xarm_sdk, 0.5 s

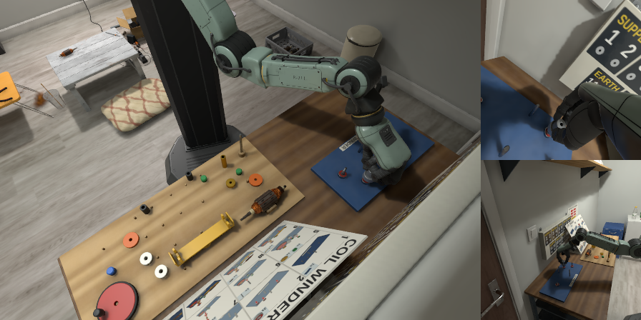R 643 422 77, 2 1 -100, 91 41 2, 14, tips 19 39 148, 30 71 150, 8 73 150, -13 52 67. Base. Camera 902 35 673, -54 9 -84, 23 97 -5
arm.set_servo_cartesian([643.1, 422.3, 76.6, 178.9, 0.0, 114.1])
arm.set_gripper_position(104)
arm.move_thumb(19.0, 38.8, 148.4)
arm.move_index(30.3, 70.8, 149.8)
arm.move_middle(7.5, 73.2, 149.9)
arm.move_ring(-13.4, 52.0, 67.5)
base.move(0.0, 0.0, 0.0)

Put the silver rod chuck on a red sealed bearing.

arm.set_servo_cartesian([641.5, 422.9, 69.8, 178.9, -0.5, 114.1])
arm.set_gripper_position(3)
arm.move_thumb(18.8, 50.6, 145.1)
arm.move_index(29.3, 66.0, 148.4)
arm.move_middle(7.5, 65.2, 146.8)
base.move(0.1, 0.0, 0.0)
